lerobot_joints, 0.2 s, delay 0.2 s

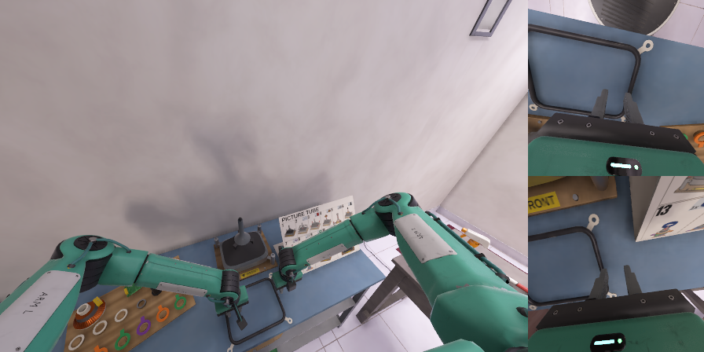R joints 73 33 -125 100 -118 52 -108, 460 -177 52, 0 0 -100, 17 -99 0, 30. L joints 71 16 -124 98 -119 57 -73, 423 39 52, 1 0 -100, -17 99 0, 30. Torso joints 832. Base. Head -12 34. Camera 143 -19 861, 81 -17 -57, -20 -98 0
{"right_j1.pos": 72.9, "right_j2.pos": 32.9, "right_j3.pos": -124.7, "right_j4.pos": 100.1, "right_j5.pos": -118.1, "right_j6.pos": 51.7, "right_j7.pos": -107.6, "right_grip.pos": 27, "left_j1.pos": 71.0, "left_j2.pos": 15.8, "left_j3.pos": -123.9, "left_j4.pos": 97.9, "left_j5.pos": -118.8, "left_j6.pos": 56.6, "left_j7.pos": -73.4, "left_grip.pos": 27, "t1.pos": 832.1, "forward.pos": 0.0, "left.pos": 0.0, "turn_left.pos": 0.0, "pan.pos": -11.7, "tilt.pos": 34.3}

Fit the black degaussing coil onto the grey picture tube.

{"right_j1.pos": 72.7, "right_j2.pos": 32.0, "right_j3.pos": -124.4, "right_j4.pos": 100.0, "right_j5.pos": -118.2, "right_j6.pos": 52.2, "right_j7.pos": -106.7, "right_grip.pos": 27, "left_j1.pos": 71.1, "left_j2.pos": 16.9, "left_j3.pos": -124.3, "left_j4.pos": 98.7, "left_j5.pos": -119.3, "left_j6.pos": 56.3, "left_j7.pos": -73.4, "left_grip.pos": 27, "t1.pos": 832.1, "forward.pos": 0.0, "left.pos": 0.0, "turn_left.pos": 0.0, "pan.pos": -11.7, "tilt.pos": 34.3}
